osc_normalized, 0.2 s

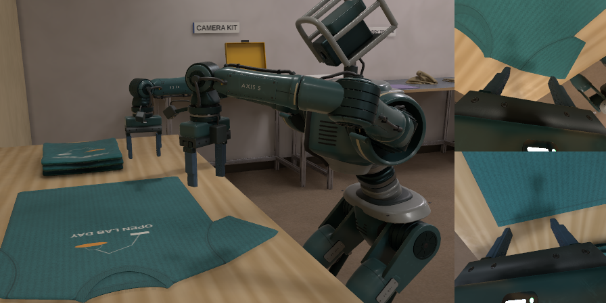R 572 -316 897, 1 1 -100, 100 0 1, 79. L 520 236 974, -1 0 -100, -84 -54 0, 79. Base. Camera 784 1180 1269, -30 -92 -24, -95 31 -1

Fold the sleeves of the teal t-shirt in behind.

[0.004, 0.001, -0.037, 0.000, 0.000, 0.000, -0.36, 0.084, 0.092, -0.111, -0.003, 0.003, -0.188, -0.36, 0.000, 0.000, 0.000]
